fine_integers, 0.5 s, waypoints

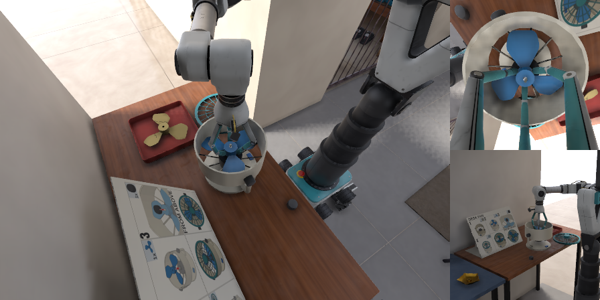R 499 -121 888, 0 0 -100, 56 -83 0, 36, tips 0 -24 198, 22 12 199, -21 11 199. Camera 680 168 1414, -26 -47 -84, -86 51 -2
49852,-12067,88828,30040,9172,5,3586,0,-2440,19849,2200,1219,19869,-2065,1109,19895

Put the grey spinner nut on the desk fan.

49616,-11827,93142,29891,10618,1604,5462,0,-3387,19957,2941,1673,19976,-2924,1685,19901
